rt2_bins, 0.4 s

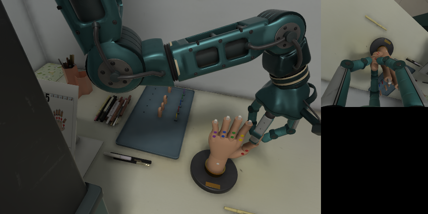R 198 -362 194, -4 7 -100, -3 100 8, 13, tips 0 -16 152, 12 7 152, -12 7 152. Base. Camera -163 -214 553, 72 19 -67, 28 -96 3

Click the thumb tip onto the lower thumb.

0 128 128 119 128 128 128 255 128 128 128 128 128 128 128 128 128 128 128 128
